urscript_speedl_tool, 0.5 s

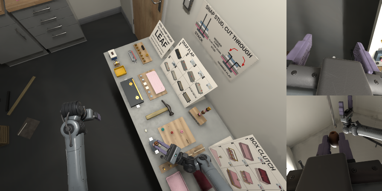R 81 827 27, -85 -17 50, -50 0 -86, 22. L -300 779 157, 0 100 0, 99 0 17, 94. Base. Camera 1043, 0 93 36, 100 0 0

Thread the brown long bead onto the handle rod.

speedl(in_tool([0.015, 0.016, 0.003, -0.01, 0.24, 0.00]), a=5) # right
rq_move(254) # right
speedl(in_tool([0.000, 0.000, 0.000, 0.00, 0.00, 0.00]), a=5) # left
rq_move(0) # left
set_base([0.000, 0.000, 0.000])
